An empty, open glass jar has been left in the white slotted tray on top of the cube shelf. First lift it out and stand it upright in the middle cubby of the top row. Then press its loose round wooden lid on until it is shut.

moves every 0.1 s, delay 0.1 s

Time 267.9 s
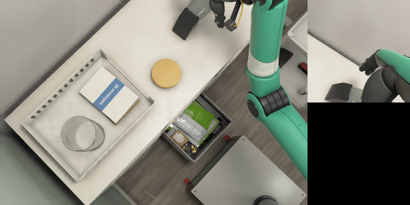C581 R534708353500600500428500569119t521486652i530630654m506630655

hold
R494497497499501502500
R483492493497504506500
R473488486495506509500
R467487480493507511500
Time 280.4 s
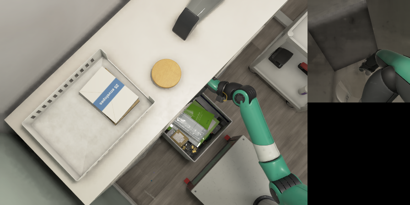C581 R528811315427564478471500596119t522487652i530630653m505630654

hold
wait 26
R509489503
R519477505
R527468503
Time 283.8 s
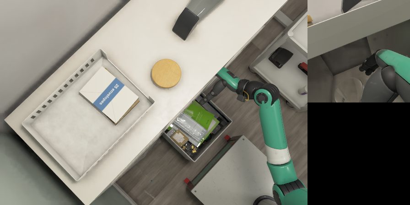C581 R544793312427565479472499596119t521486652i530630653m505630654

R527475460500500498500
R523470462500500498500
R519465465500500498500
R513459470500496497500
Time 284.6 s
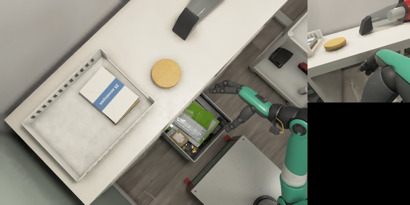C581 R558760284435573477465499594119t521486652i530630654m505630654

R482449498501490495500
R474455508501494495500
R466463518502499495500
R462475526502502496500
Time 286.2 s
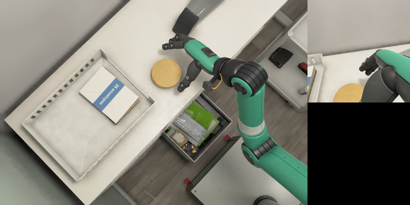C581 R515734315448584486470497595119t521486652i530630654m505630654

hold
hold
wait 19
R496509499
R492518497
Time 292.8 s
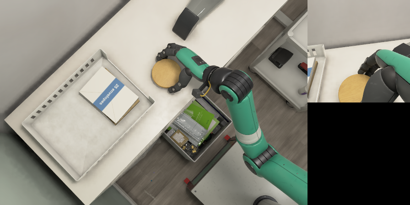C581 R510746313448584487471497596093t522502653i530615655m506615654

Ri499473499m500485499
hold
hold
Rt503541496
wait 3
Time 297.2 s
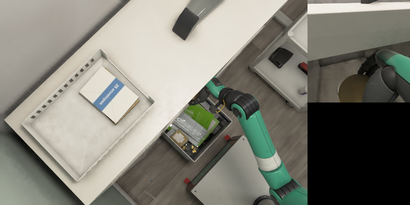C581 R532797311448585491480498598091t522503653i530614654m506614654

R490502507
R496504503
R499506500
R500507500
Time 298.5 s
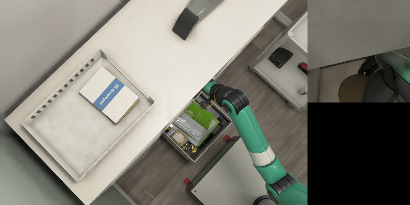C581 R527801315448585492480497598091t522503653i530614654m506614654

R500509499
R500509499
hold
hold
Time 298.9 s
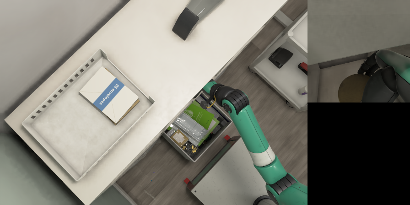C581 R527802315447585492480497598091t524503653i530614654m506614654

R499505499t499521500i499487501m500493500
R499501499t499500500i500499500m500499500
Rt500499500i500501500m500501500
R500501499t500499500i500501500m500502500
R500501499t501499500i500502500m500502500
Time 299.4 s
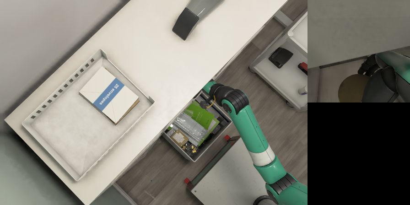C581 R527801315448585492480497598095t523500653i530616654m506615654

Rt500498500i500502500m500502500
Rt500492500i500507500m500508500
Rt499489500i500512500m500512501
Rt499489498i499510499m500512500
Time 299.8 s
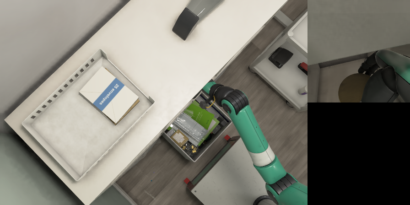C581 R527802314448585492480498598107t523495653i531622654m506621654

R502498500
R512495502t499497499m500502500
R524492504
R535490503
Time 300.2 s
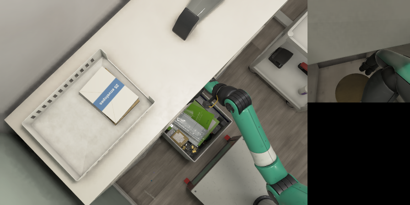C581 R531800315448585492480498598119t522486651i530630653m506630654

R542491499
R544494491
R543496484
R539498478
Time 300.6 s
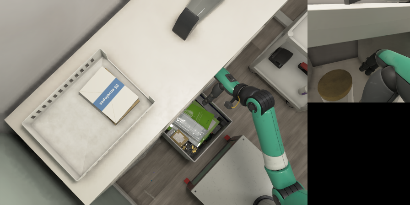C581 R549797313447585492481497598119t522486652i530630653m506630654

R534499475
R526499477
R518499483
R509500491
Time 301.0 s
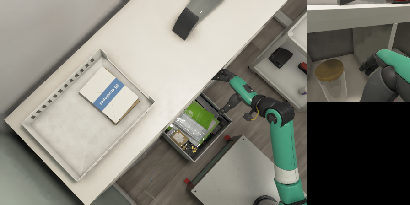C581 R563796303447585492481497598119t522486652i530630653m506630654

hold
hold
R500500500
hold
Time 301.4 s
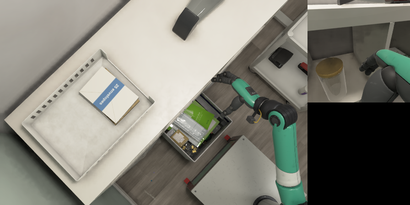C581 R565796302448585492480497598119t522486652i530630653m506630654

hold
hold
hold
hold
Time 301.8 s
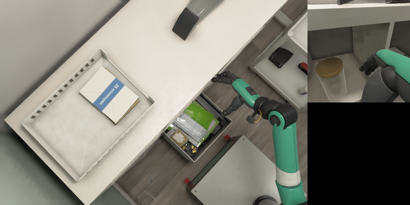C581 R565796302448585492480498598119t522486652i530630653m506630654

hold
hold
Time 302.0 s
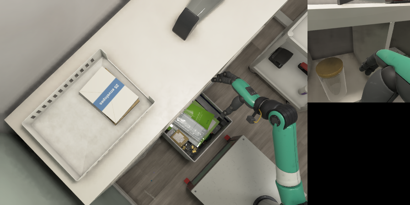C581 R565796302448585492480498598119t522486652i530630653m506630654

hold
hold
hold
hold
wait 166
done
